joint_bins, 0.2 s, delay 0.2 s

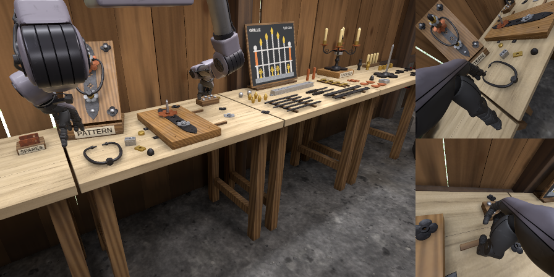R joints 1 20 76 10 -40 44, 485 -441 892, 15 25 -96, 79 -61 -4, 13, tips 15 27 109, 23 66 110, 5 43 74, -11 40 66, -27 37 59. L joints -55 1 137 22 -51 -37, 160 220 974, 0 0 -100, -88 48 0, 96, tips 15 12 123, 26 -105 124, 5 -106 125, -16 -106 122, -40 -102 103. Torso joints 663. Base. Camera -742 254 1323, 77 -47 -43, -53 -85 -3

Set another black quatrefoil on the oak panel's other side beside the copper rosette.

124 141 119 138 138 132 33 128 128 128 128 128 128 128 128 128 128 128 128 128 128 128 128 128 128 128 128 128 255 128 128 128 128 128 128 128 128 128 128 128 128 128 128 128 128 128 128 128
